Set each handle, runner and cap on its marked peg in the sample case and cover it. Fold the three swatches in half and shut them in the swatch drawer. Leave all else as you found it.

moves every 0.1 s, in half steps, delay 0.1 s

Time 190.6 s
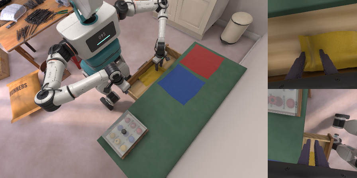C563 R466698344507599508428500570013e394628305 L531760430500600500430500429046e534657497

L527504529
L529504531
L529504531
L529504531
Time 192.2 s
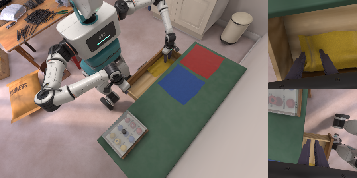C563 R466698344507599508428500570013e394628305 L551759450500600500430500429046e529651509

L500504503
L500496503
L500478503
L500454500
L499434499
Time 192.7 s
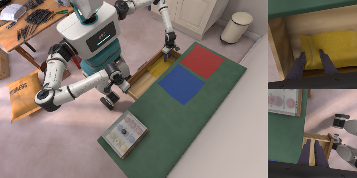C563 R466698344507599508428500570013e394628305 L550756450501600500430500429046e528650510

L500424494501498501500
L499420487501494501500
L496430481501488501500
L495452483500476503500
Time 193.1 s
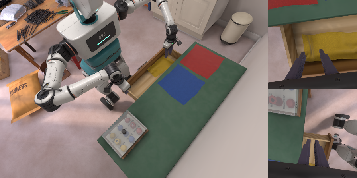C563 R466698344507599508428500570013e394628305 L550737448500600501434501425046e526645514

L495468480500468503500
L496474479500468503500
L495476477500468503500
L495476477500466503500
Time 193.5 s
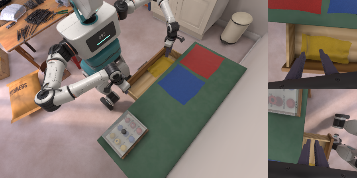C563 R466698344507599508428500570013e394628305 L549731443498600500454499411046e527645512

L494476476500466503500
L494476476500468503500
L495476474500468503500
L494478473500466503500
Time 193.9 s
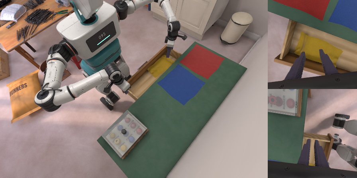C563 R466698344507599508428500570013e394628305 L548725438496600499478498402046e529646509

L494478476501466501500
L494476476501468501500
L494476476500468503500
L495476474499468501500
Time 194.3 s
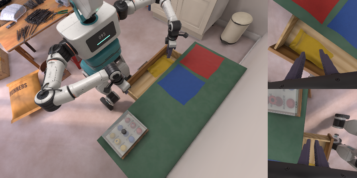C563 R466698344507599508428500570013e394628305 L546720432495600499504499400046e531646505

L494476473499468501500e510492482
L492476474500468503500
L494476476500466503500
L495476474500466503500
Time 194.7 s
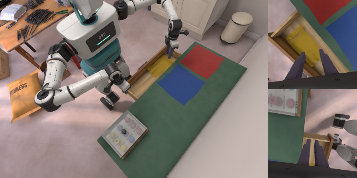C563 R466698344507599508428500570013e394628305 L545715426494600497529499404046e533645501

L495476474500468503500
L495476474500468503500
L495476474499468501500
L494476476499468501500
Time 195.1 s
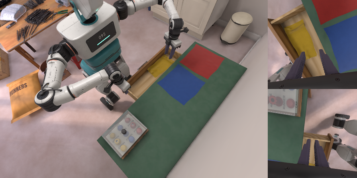C563 R466698344507599508428500570013e394628305 L544709420493600495552499415046e535644497

L494478479500470503500
L496482479500474503500
L498486483500480500500
L498490489500484500500
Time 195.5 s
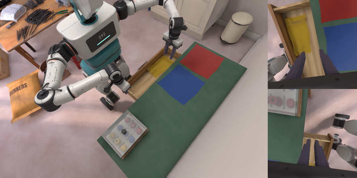C563 R466698344507599508428500570013e394628305 L543705416493600494569500427046e537644494

L497494494
L500498497500498500500
hold
L500500500
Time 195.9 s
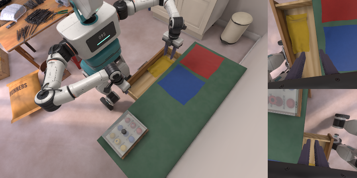C563 R466698344507599508428500570013e394628305 L543704415493600493571500430046e537644493

hold
B502500505
B509500519
L501500501 B518501537
B525501549
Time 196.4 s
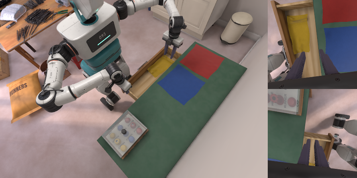C563 R471698345507599508426500567013e404628302 L545704419494600493574500433046e536644498

L501502502500498503500 B527501552
R501500502 B523501546
L500500500500500500500 B515501533
B506500514
